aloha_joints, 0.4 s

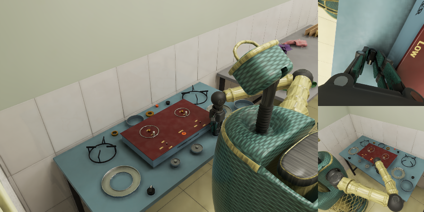R joints 89 73 78 135 -99 -82 -34, 508 -302 35, 0 0 -100, 99 12 0, 24. Torso joints 603. Base. Camera -328 695 1080, 68 -47 -56, -60 -80 -6
[1.561, 1.266, 1.369, 2.354, -1.725, -1.426, -0.588, 0.21, 0.603, 0.000, 0.000, 0.000]

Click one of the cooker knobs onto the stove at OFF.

[1.561, 1.264, 1.369, 2.354, -1.725, -1.425, -0.586, 0.00, 0.603, 0.000, 0.000, 0.000]
